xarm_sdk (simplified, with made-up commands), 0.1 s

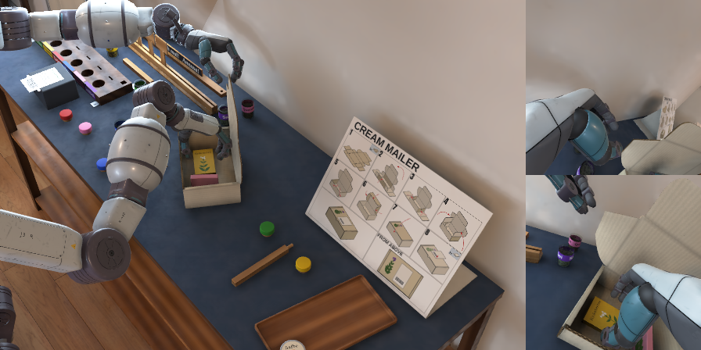R 753 147 54, 0 1 -100, 98 -21 -1, 65, tips 21 15 153, 30 100 154, 5 102 155. L 873 302 181, 0 -88 -47, -100 0 0, 24, tips 21 -36 153, 29 -80 154, 6 -80 154. Base. Camera 453 -1179 1324, 24 66 -71, 94 -34 0
right.set_servo_cartesian([753.2, 147.3, 53.7, -179.7, -0.5, 77.7])
right.set_gripper_position(466)
right.move_thumb(20.9, 15.1, 153.2)
right.move_index(30.2, 99.8, 154.2)
right.move_middle(5.4, 101.8, 155.0)
left.set_servo_cartesian([873.1, 302.3, 180.6, 179.8, -61.9, -89.6])
left.set_gripper_position(171)
left.move_thumb(21.0, -35.5, 152.8)
left.move_index(29.5, -79.9, 154.4)
left.move_middle(5.8, -80.0, 153.9)
base.move(0.0, 0.0, 0.0)

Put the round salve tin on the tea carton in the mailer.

right.set_servo_cartesian([747.4, 134.5, 97.7, -179.5, -0.4, 77.7])
right.set_gripper_position(463)
right.move_thumb(21.0, 14.9, 153.2)
right.move_index(30.2, 99.6, 154.2)
right.move_middle(5.7, 100.9, 155.0)
left.set_servo_cartesian([872.5, 302.6, 180.4, 179.8, -61.8, -89.6])
left.set_gripper_position(174)
left.move_thumb(21.0, -35.3, 152.8)
left.move_index(29.4, -80.0, 154.5)
left.move_middle(5.8, -80.1, 153.9)
base.move(-0.1, 0.0, 0.0)
